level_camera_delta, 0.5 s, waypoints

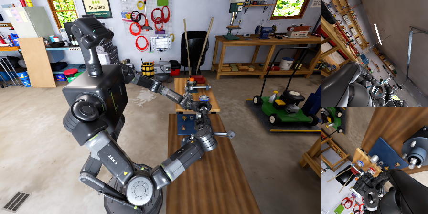R 210 476 612, 6 -34 94, 19 93 32, 55, tips 15 12 124, 23 82 126, 7 82 126, -10 40 66, -21 39 59. L 215 471 630, -17 -27 -95, -98 16 13, 21, tips 16 -21 124, 14 -68 125, 7 -45 63, -10 -43 56, -22 -42 51. Base. Camera 776, -3 57 82, 100 4 0

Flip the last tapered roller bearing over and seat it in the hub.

R500500500500501501482t500508500i500489500m500488500r500501499l500500500 L499500500500500500484t502476494i504522493m500500500r500500500l501500500 B501501500
